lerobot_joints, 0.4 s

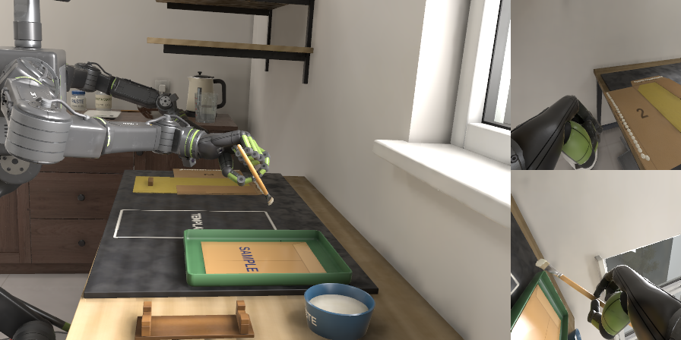R joints 50 79 -63 126 -7 -75 59, 503 -447 157, 46 -67 -58, 82 7 57, 0, tips 17 36 107, 19 53 108, 6 45 63, -11 43 56, -22 42 51. L joints 75 76 -91 97 113 -31 12, 500 308 45, -3 -57 -82, -100 6 0, 0, tips 21 -44 80, 17 -48 125, 6 -44 74, -10 -40 66, -22 -39 60. Torso joints 320. Base. Camera 216 -1454 413, 26 94 -22, 97 -25 6
{"right_j1.pos": 50.2, "right_j2.pos": 79.4, "right_j3.pos": -63.3, "right_j4.pos": 125.7, "right_j5.pos": -7.4, "right_j6.pos": -74.6, "right_j7.pos": 58.7, "right_grip.pos": 0, "right_thumb_x.pos": 17.4, "right_thumb_y.pos": 35.9, "right_thumb_z.pos": 106.5, "right_index_x.pos": 18.9, "right_index_y.pos": 53.5, "right_index_z.pos": 107.9, "right_middle_x.pos": 6.4, "right_middle_y.pos": 45.1, "right_middle_z.pos": 63.0, "right_ring_x.pos": -10.5, "right_ring_y.pos": 43.0, "right_ring_z.pos": 55.9, "right_little_x.pos": -22.1, "right_little_y.pos": 41.7, "right_little_z.pos": 50.6, "left_j1.pos": 75.3, "left_j2.pos": 76.2, "left_j3.pos": -90.9, "left_j4.pos": 96.9, "left_j5.pos": 112.9, "left_j6.pos": -31.1, "left_j7.pos": 11.8, "left_grip.pos": 0, "left_thumb_x.pos": 20.9, "left_thumb_y.pos": -43.8, "left_thumb_z.pos": 80.3, "left_index_x.pos": 17.4, "left_index_y.pos": -47.8, "left_index_z.pos": 124.5, "left_middle_x.pos": 5.8, "left_middle_y.pos": -43.8, "left_middle_z.pos": 73.9, "left_ring_x.pos": -10.3, "left_ring_y.pos": -40.4, "left_ring_z.pos": 66.1, "left_little_x.pos": -22.0, "left_little_y.pos": -38.6, "left_little_z.pos": 59.7, "t1.pos": 319.7, "forward.pos": 0.0, "left.pos": 0.0, "turn_left.pos": 0.0}

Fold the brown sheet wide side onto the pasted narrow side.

{"right_j1.pos": 46.7, "right_j2.pos": 88.2, "right_j3.pos": -61.5, "right_j4.pos": 123.7, "right_j5.pos": 0.1, "right_j6.pos": -75.3, "right_j7.pos": 74.2, "right_grip.pos": 0, "right_thumb_x.pos": 19.5, "right_thumb_y.pos": 51.9, "right_thumb_z.pos": 98.5, "right_index_x.pos": 23.9, "right_index_y.pos": 35.4, "right_index_z.pos": 91.6, "right_middle_x.pos": 6.4, "right_middle_y.pos": 44.8, "right_middle_z.pos": 62.8, "right_ring_x.pos": -10.8, "right_ring_y.pos": 43.3, "right_ring_z.pos": 55.8, "right_little_x.pos": -21.7, "right_little_y.pos": 41.7, "right_little_z.pos": 50.6, "left_j1.pos": 75.3, "left_j2.pos": 76.2, "left_j3.pos": -90.9, "left_j4.pos": 96.9, "left_j5.pos": 112.9, "left_j6.pos": -31.1, "left_j7.pos": 11.8, "left_grip.pos": 0, "left_thumb_x.pos": 21.5, "left_thumb_y.pos": -44.7, "left_thumb_z.pos": 80.5, "left_index_x.pos": 17.3, "left_index_y.pos": -47.8, "left_index_z.pos": 124.9, "left_middle_x.pos": 6.1, "left_middle_y.pos": -43.5, "left_middle_z.pos": 74.6, "left_ring_x.pos": -10.3, "left_ring_y.pos": -40.4, "left_ring_z.pos": 66.0, "left_little_x.pos": -21.9, "left_little_y.pos": -38.1, "left_little_z.pos": 60.4, "t1.pos": 319.7, "forward.pos": 0.0, "left.pos": 0.0, "turn_left.pos": 0.0}
